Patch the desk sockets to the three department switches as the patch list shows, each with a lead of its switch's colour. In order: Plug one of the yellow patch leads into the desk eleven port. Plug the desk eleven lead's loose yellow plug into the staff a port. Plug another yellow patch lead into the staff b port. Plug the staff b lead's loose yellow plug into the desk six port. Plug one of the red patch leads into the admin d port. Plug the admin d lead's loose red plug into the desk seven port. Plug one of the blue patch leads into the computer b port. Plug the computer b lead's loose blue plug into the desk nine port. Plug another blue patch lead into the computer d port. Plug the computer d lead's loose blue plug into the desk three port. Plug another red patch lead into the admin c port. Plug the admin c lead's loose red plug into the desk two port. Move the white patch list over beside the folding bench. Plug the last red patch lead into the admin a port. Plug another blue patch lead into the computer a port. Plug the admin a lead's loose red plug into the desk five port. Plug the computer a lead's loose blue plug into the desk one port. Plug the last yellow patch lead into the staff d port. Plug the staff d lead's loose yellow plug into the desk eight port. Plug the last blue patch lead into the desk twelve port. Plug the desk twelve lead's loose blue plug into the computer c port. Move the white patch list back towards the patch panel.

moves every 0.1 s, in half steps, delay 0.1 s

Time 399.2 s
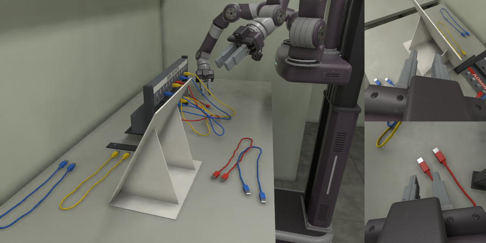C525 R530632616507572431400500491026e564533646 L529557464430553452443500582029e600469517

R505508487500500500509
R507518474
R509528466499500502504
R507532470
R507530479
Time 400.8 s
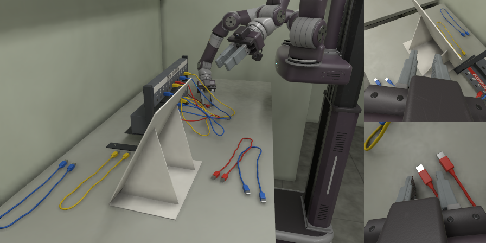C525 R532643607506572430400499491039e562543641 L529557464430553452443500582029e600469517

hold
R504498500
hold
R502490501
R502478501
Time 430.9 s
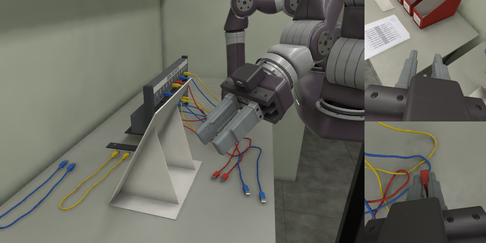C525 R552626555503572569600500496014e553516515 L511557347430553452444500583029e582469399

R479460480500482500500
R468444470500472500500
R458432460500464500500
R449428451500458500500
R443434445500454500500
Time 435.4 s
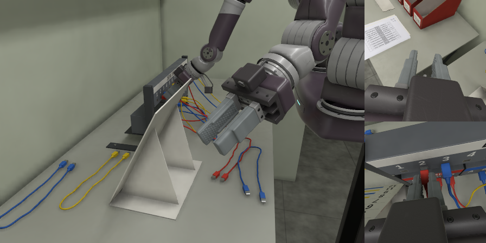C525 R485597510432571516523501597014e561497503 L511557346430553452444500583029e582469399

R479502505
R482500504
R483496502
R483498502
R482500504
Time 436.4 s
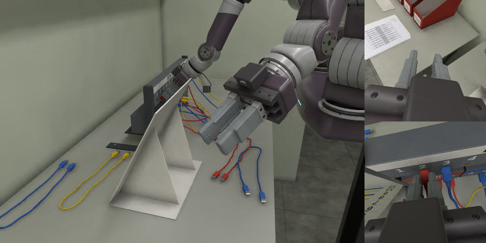C525 R484597511433572516523500597014e560497503 L512557346430553452444500583029e582469399

hold
R479496505
R477494506
R478496504
R476500503
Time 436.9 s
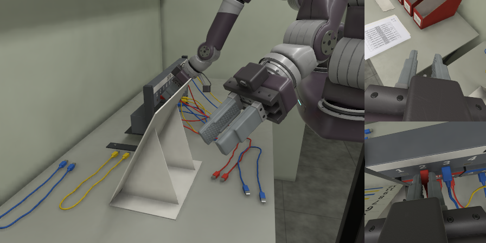C525 R484597511433573516523500597014e560497503 L512557346430553452444500583029e582469399

hold
R477502506
R477500506
R475498505
hold
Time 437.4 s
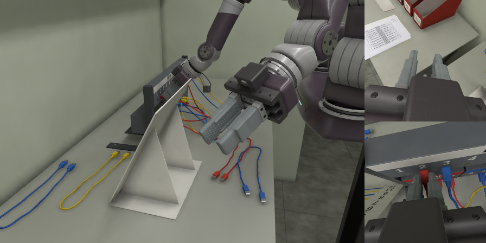C525 R484597511433573516523500597014e559497503 L512557346430553452444500583029e582469399

hold
hold
R483498502
R488498501
R496498500
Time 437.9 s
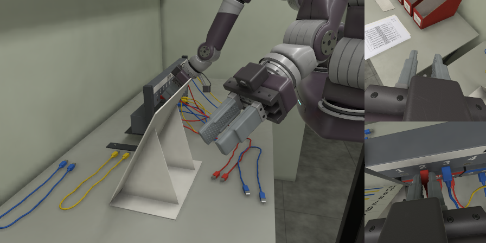C525 R484597511433573516523500597014e560497503 L512557346430553452444500583029e582469399

R501498498501500503510
hold
hold
hold
R504496500
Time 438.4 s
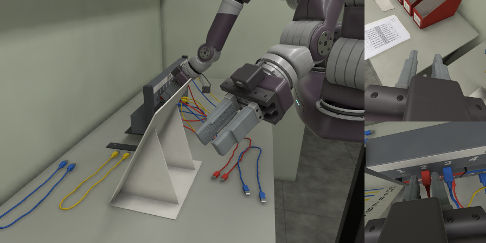C525 R483597510432572516523500597024e560497503 L511557346430553452444500583029e582469399

R506490501
R506482501
R512470499
R522454496499500497503
R540438492497500492500
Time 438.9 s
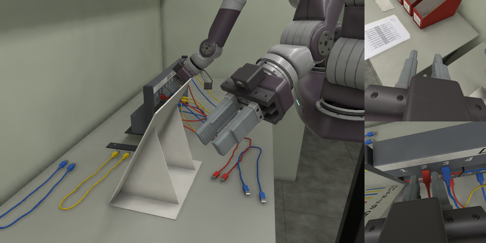C525 R485592510432572516523500597025e562494503 L511557346430553452444500583029e582469399

R556430488496500487500
R560430488498500483500
R557440491498500483500
R542458493498502487500
R526474493497500492500
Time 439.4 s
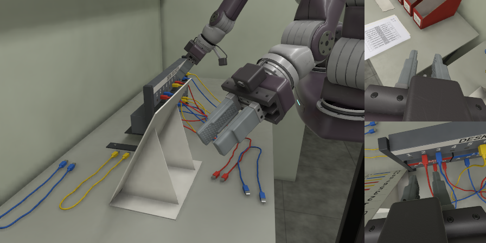C525 R499575507441579514523500597027e577477502 L511557346430553452444500583029e582469399

R514490498
R506498501
hold
hold
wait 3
R504500502
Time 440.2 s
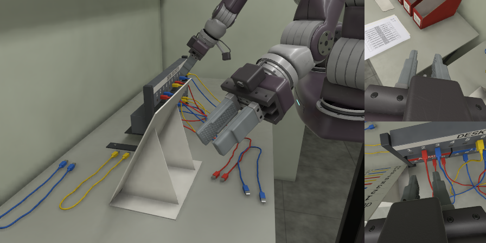C525 R501573506443581514523500597027e580474502 L511557346430553452444500583029e582469399

hold
hold
R511496513501504503500 L502498514502498501507
R520494526501508503500 L499500531504496500527
R537490546503512504500 L498500560509492500500
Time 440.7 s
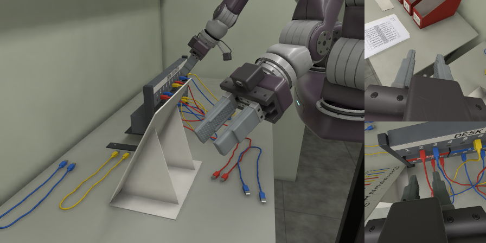C525 R502573508443581515525500597027e581474502 L511557348430553452443499582050e582468400

R553488568505516507500 L497500584511486501511
R564486581507520508500 L495498601514484503500
R567486587505522507500 L493500609516484504503
R571486589507522508500 L492502611518482505500
R571486589507522508500 L492502611517482507500e500500530
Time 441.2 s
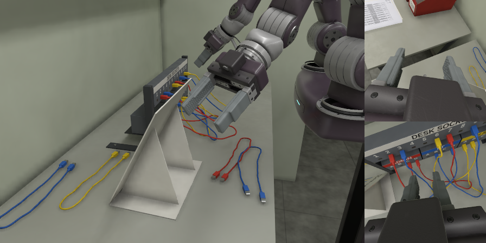C525 R517569527441576528541498591027e591470507 L509558372437558448432489572070e584466409

R571486589507524508500e529496509 L490502610516482508500e496504529
R573486590508524506500e539492516 L492504611519482507500e493502517
R570486591508524506500e540496514 L490502610519482507500e475500534
R570486591508524506500e539500511 L491502608516482508500e469502542
R571486589507524508500 L491502608516482508500e470508545
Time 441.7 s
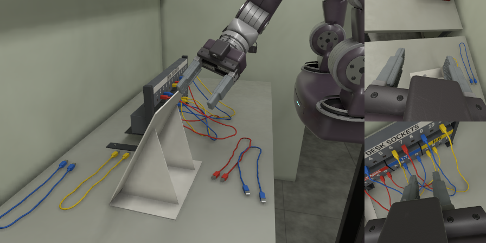C525 R535566551443570544559496581027e603468511 L507558402442561446421475556070e581467418

R573486590507524508500 L490502610516480508500
R573484590508524506500 L490502610515480510500
R573484590508524506500 L491500608515480510500
R573484590509524509500 L490500601512482511500
R573484590509524509500 L490500589510484512500
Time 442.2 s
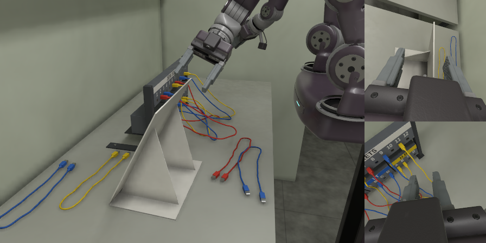C525 R554562575449563559574497567027e611468514 L506559431447564444415462536070e574471432

R574484588508524506500 L492500563508488511500
R575484586508524506500 L494498537505492507500
R571484580508524506500 L497498514503496504500
R562484571506522505500 L499498502
R546488551506516505500 L499498497502500501500
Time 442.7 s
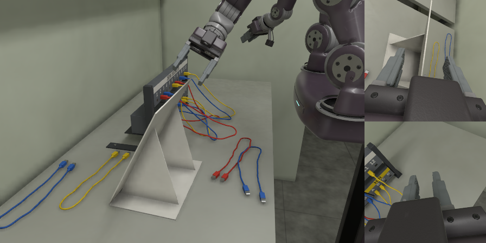C525 R572559598458556572586499550027e614469520 L504559444448563442415455527070e570475441

R531492532505510503500
R517494515
hold
hold
hold
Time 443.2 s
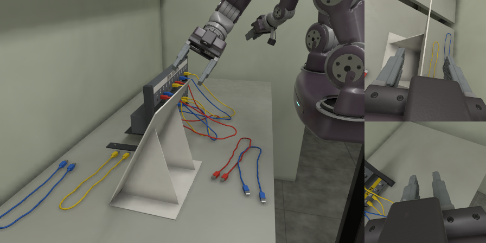C525 R578557604462553575589500545027e614470523 L504559444448563442415455527070e570475441

hold
hold
R500498496 L503498495
hold
R500496496
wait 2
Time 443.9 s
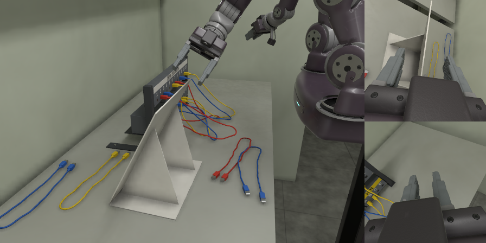C525 R577557604462553576589500545027e614470523 L504559444448563442415455527070e570475441

L497504496
L490512493
L482526486500498500500
L475536483500496500500
L469540482
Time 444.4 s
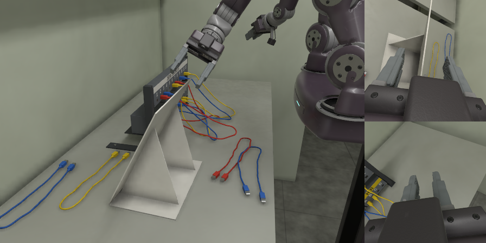C525 R578557604462553576589500545027e614470523 L502562442448563442415455527070e568476442

L470542480500498500500
L474538480
L479532480
L485522485
L492512489
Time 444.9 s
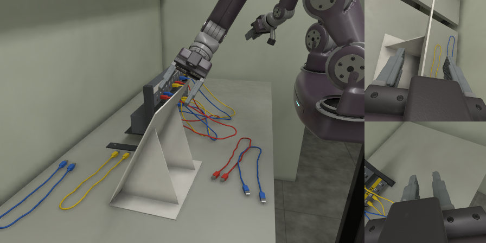C525 R577557604462553576589500545027e614470523 L494573438450563441414455525070e559483444

L498504495
hold
hold
L502498496500500500460
L502500496500500500460
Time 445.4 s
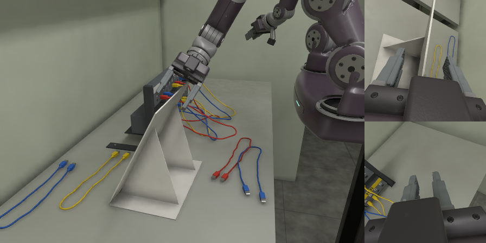C525 R577557604462553576589500545027e614470523 L493575437450563441414455525070e557484444

L501500498500500500460
L501498498500500500471
hold
hold
hold
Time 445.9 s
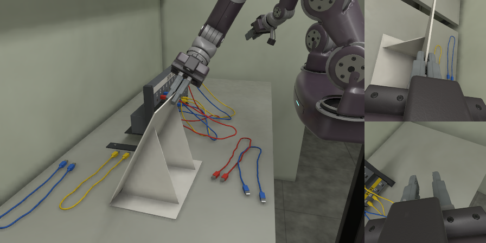C525 R577557604462553576589500545027e614470523 L493575437449563441414455525007e557484444

hold
L502494496501500503500
L501486498503500506500
L501474498503500511500
R504498497 L501462498504500513500
L501448498504500513500
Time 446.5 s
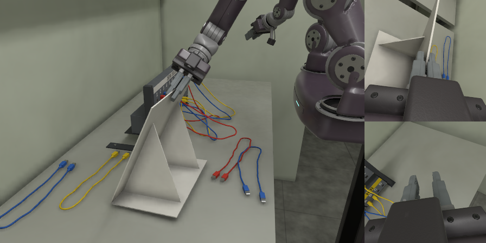C525 R577557604462553576589500545027e614470523 L493571437446561442417450525007e559482443

L501440498503498511500
L501438498
L501442498501500503500
L501458498
L501472498501500503500
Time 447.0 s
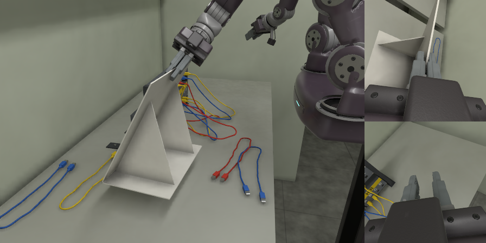C525 R577557604462553576589500545027e614470523 L493557437443559443420445523007e566476438

hold
L501494498
hold
hold
L499498488
L499498477
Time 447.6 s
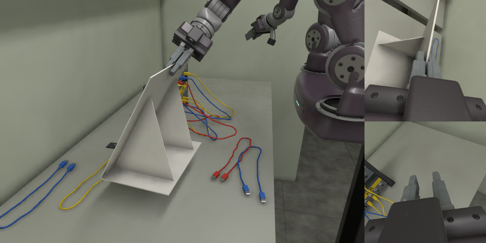C525 R577557604462553576589500545027e614470523 L493554437443559443420445523007e567475437

L497498458
L495498441
L492496428
L493496422499500502500
L492496419
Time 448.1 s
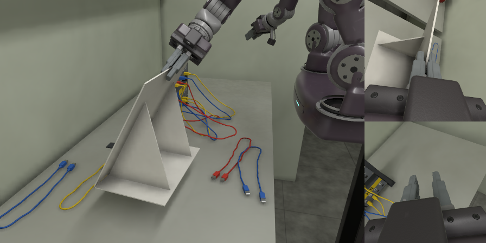C525 R577557604462553576589500545027e614470523 L491555425443559443420445523007e568473431

L492496419
L493496422
L493496422
L492496419
L491496421499498502500
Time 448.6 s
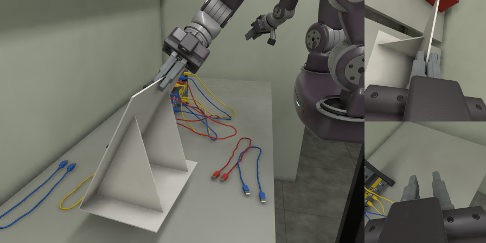C525 R577557604462553576589500545027e614470523 L488554403442559444420445524007e569471422

L491496421
L491496421
L491496421
L491496421
L491496421
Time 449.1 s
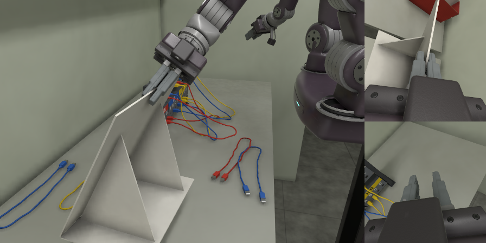C525 R577557604462553576589500545027e614470523 L485555382443559443420445523007e568471414

L491496421
L490494420
L491494418
L491494421
L491496423
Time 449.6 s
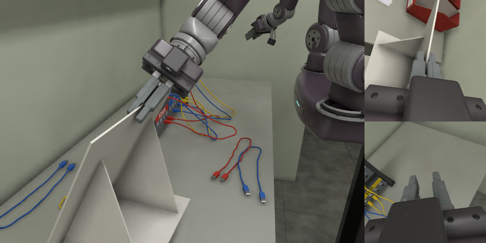C525 R577557604462553576589500545027e614470523 L482555361443560444420445523007e565473405

L492504428
L493516435
L495532457499500502500
L499544477
L502546492498500499500
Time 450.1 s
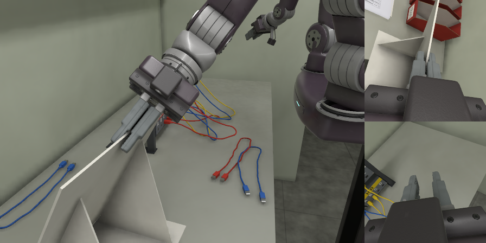C525 R577557603462553576589500545027e614470523 L479559343443559443420444523007e560477396

L503542499499500497500
L503536504499500493500
L504530502498500490500
L502524501498500490500
L502520501497500492500
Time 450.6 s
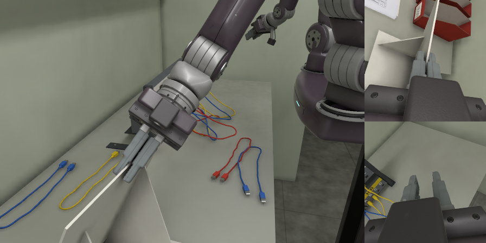C525 R577557604462553576589500545027e614470523 L479570342446561442417449524007e554483394

L502512501498500495500
L504506500500500496500
L504502500499500497500
hold
hold
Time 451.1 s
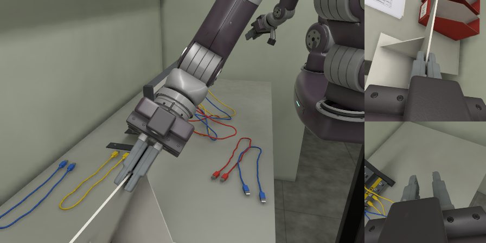C525 R577557604462553576589500545027e614470523 L480574342449563441415454525007e551484393

hold
L500500500498500499540
L500500500498500499540
L500500500500500500540
L501498498500500500534
L503498499
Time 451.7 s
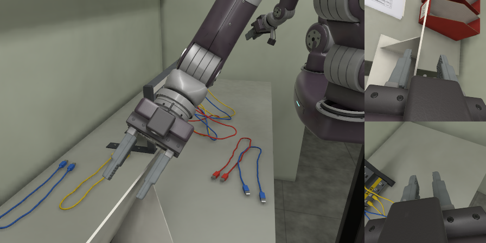C525 R577557604462553576589500545027e614470523 L479574342450563441414455525047e551484394

hold
L505494503
L509488505
L517476511
L527462521
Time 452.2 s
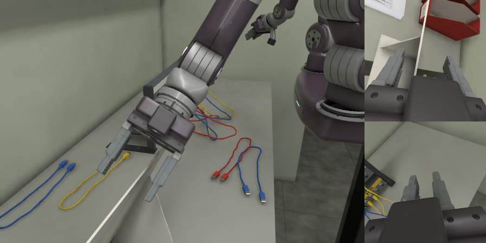C525 R577557604462553576589500545027e614470523 L480573342450563441414455525070e552484394

L535450527
L539440529
L534434525
L525428517
L513436509502502501500
